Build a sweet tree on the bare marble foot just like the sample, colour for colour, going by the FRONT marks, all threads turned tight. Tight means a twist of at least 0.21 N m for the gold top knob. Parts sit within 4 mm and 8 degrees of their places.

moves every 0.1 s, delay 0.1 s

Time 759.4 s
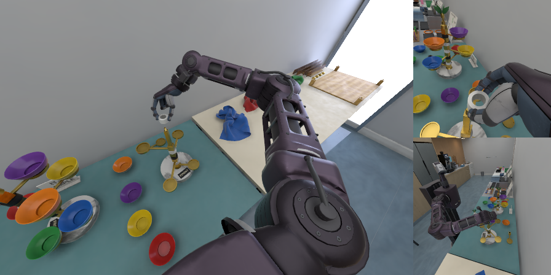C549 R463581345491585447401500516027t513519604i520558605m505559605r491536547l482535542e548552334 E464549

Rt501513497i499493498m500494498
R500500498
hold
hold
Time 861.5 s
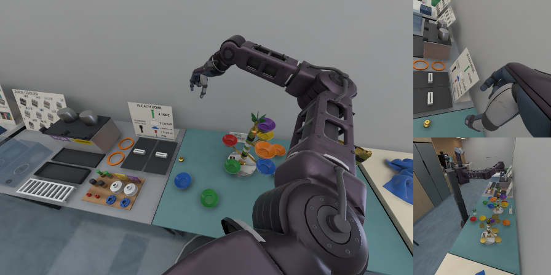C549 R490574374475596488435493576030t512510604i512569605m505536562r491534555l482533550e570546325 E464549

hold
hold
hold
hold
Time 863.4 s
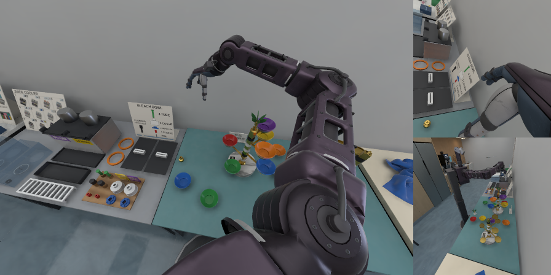C549 R490575374475596488435493576078t512495604i520584605m506586605r491534555l482533550e570547325 E464549

R484543495502504497500t500505500i500494500m500488500
R480557493502506495500t500503500i500497500m500495500
R477565493502507494500i499500500m500499500
R476570492502508494500t500507500i500497500m499500500
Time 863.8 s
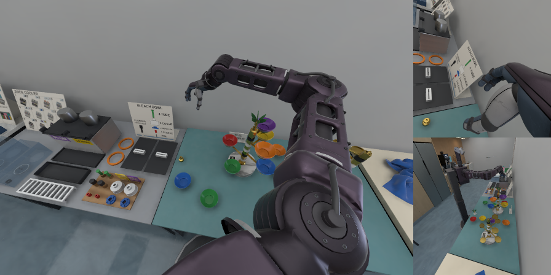C549 R485589373478597491439494579056t512505604i520573605m506574605r491534555l482533550e568550326 E464549

R475571492503508494500t500501500i500499500m500498500e471520513
R475573492503508494500
R475572493503508494500
R475572492502508494500
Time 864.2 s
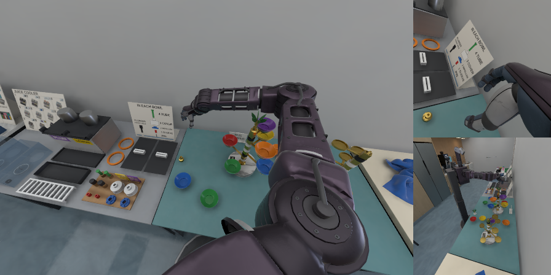C549 R476615371486599495447496584051t512508604i520572605m505573605r491534555l482533550e557557331 E464549

R476572493502508494500
R476572493502508494500e453540500
R476570493502509494500e451540495
R478563493502508495500e453538491
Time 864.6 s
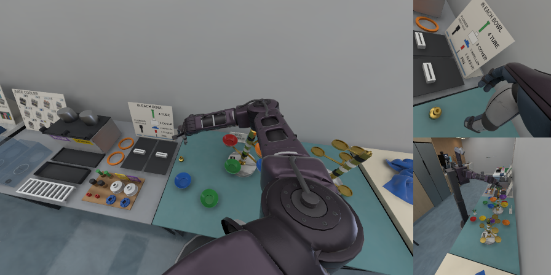C549 R468643368493600498455499589052t512507604i520572605m506572605r491534555l482533550e542571333 E464549

R481556494501507495500
R487541496501505496500
R491527497
R496513499501502499500
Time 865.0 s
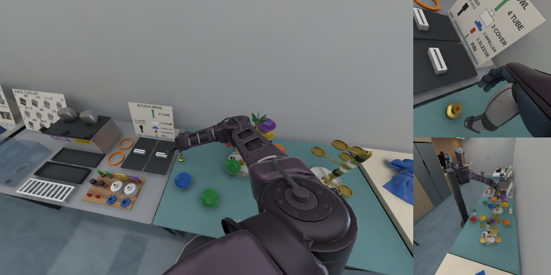C549 R461664366499600499463501593052t512507604i520572605m506572605r491534555l482533550e526584329 E464549

hold
R500500500
hold
hold
hold
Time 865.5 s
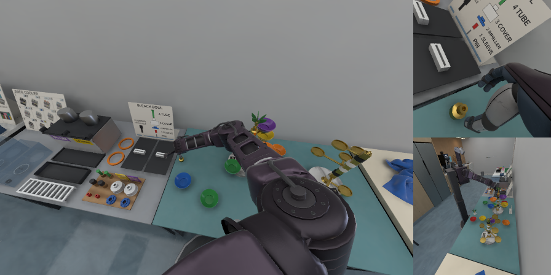C549 R460668366500600500464500593052t512507604i520572605m506572605r491534555l482533550e523587328 E464549

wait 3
R500504499t501504500i500498500m500498500
R500510499t501516499i499492500m500492499r500500499l501500499
R500520499t500506500i500497500m500497500r501500500l501500500
R500527499501500500500t501517497i499490499m500491498r500500499l500500499
R500531498t500494500i500501500m500501500r500500501l500500501
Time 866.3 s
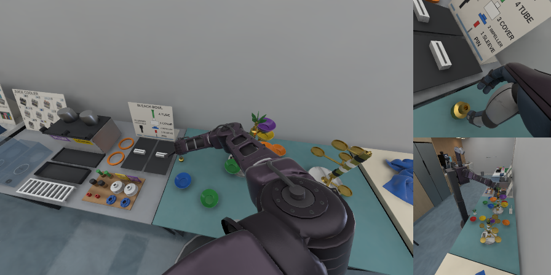C549 R460671367500600500464500593037t513517604i519567605m506567605r492534555l482533549e521589326 E464549

R500529498
R500524499m500504501
R500519499
R500513499
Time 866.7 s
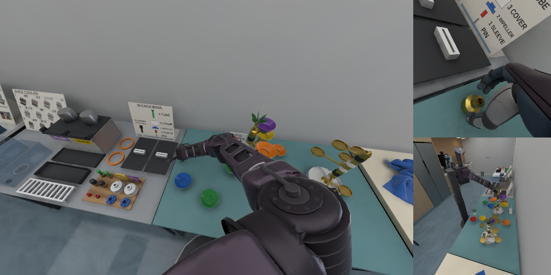C549 R460682366500600500464500593042t513513604i519567605m506567605r492534556l482533550e516596321 E464549

R500508499
R500504499
hold
hold
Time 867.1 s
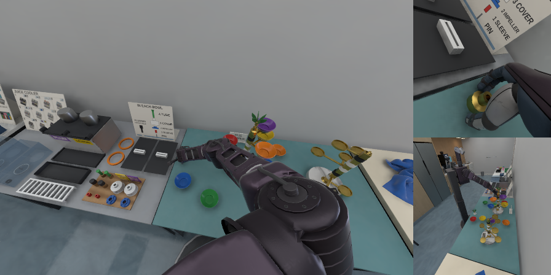C549 R460687366500600500464500593044t513511604i519567605m506568605r492534556l482533550e513599318 E464549

hold
Rt500506500i500495500m500495500
hold
Ri500495500m500495500
Rt500504500i500495500m500495500
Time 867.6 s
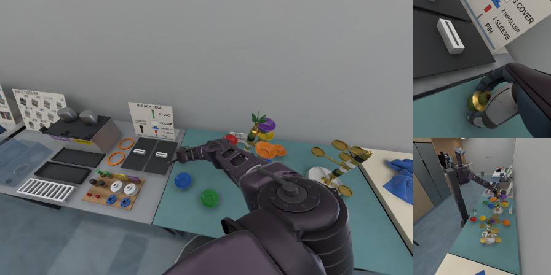C549 R460687366500600500464500593034t513517604i519563605m506563605r492534556l482533550e513599318 E464549

Ri500495500m500495500
Rt500503500i500495500m500495500
Rt500499500i500495500m500495500
Ri500499500m500499500
Rt500507499i500498499m500498499r500500499l500500499
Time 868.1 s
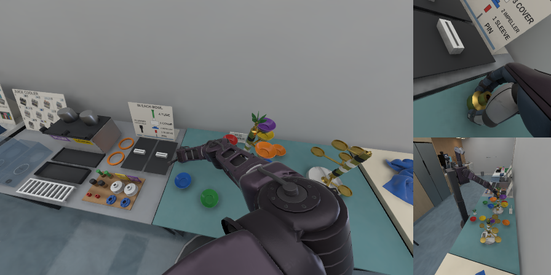C549 R460687366500600500464500593028t513518604i520557606m506558605r492534556l482533550e513599318 E464549

Rt501516497i500495498m500496498r500500497l500500498
Rt501519495i499492497m499493497l501500498
Ri499491498l501500498
Rt502517496i499490498m500491498r500500498l501500498
Rr500500498
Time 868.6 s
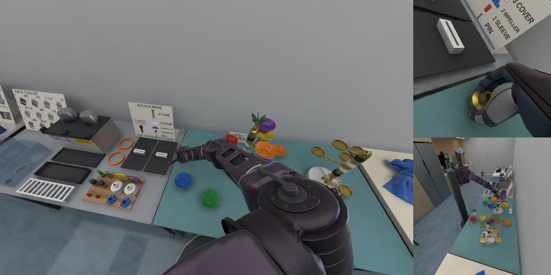C549 R460687366500600500464500593024t512520604i520557605m505557605r492534553l483533548e513599318 E464549

Rm500492497r500500498l500500498
Rr500500498l500500498
hold
Rr500500498l500500498
R500495499
R500489499e507491509
